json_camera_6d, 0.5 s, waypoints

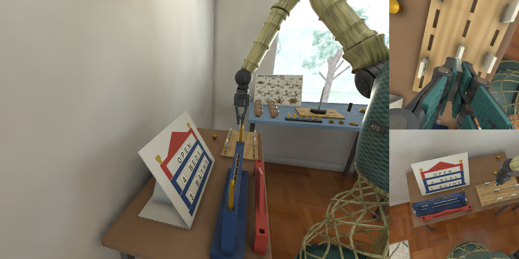R 256 -52 1030, 3 92 39, 96 8 -27, 7. Camera 515, -2 -92 -39
{"arm": {"position": [0.256, -0.052, 1.030], "rotation": [0.278, -0.387, 0.879, 0.960, 0.080, -0.269], "gripper": 0.007}}

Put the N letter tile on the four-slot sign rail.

{"arm": {"position": [0.177, -0.068, 0.846], "rotation": [0.279, -0.382, 0.881, 0.960, 0.077, -0.270], "gripper": 0.000}}
